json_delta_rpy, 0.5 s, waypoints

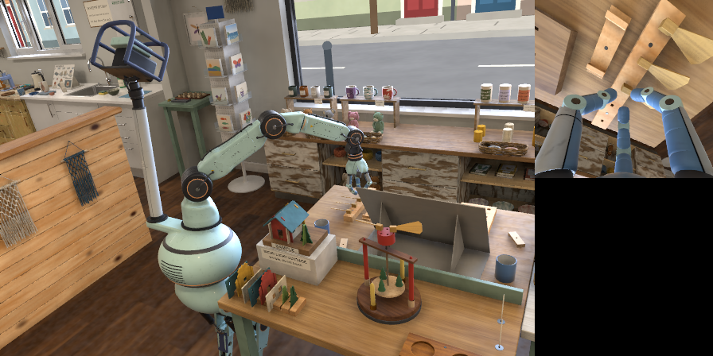R 460 -467 82, 0 -5 -100, 0 100 -5, 24, tips 0 -20 147, 17 10 147, -17 10 147. Base. Camera -1107 -1189 987, 72 55 -42, 55 -82 -14

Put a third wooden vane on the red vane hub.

{"arm": {"position": {"x": -1.1, "y": 0.8, "z": -36.6}, "rotation": {"roll": 0.8, "pitch": 0.3, "yaw": 0.2}, "grip": 0.16, "index": {"index_x": -0.1, "index_y": -0.2, "index_z": 0.0}, "middle": {"middle_x": -0.6, "middle_y": -0.1, "middle_z": 0.0}}, "base": {"forward": -0.2, "left": 0.1, "turn_left": 0.0}}
